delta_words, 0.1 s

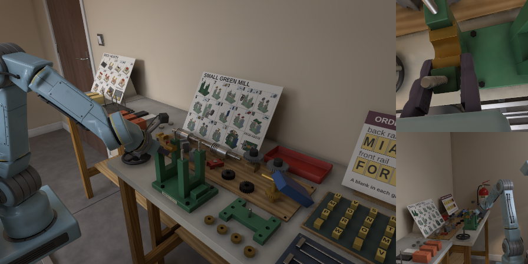R -108 389 690, 54 63 56, 71 1 -71, 31. Base. Camera 1369, 0 42 91, 100 1 0

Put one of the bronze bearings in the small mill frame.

R left 1 down 5 tipaway 0 close 31 B500500500
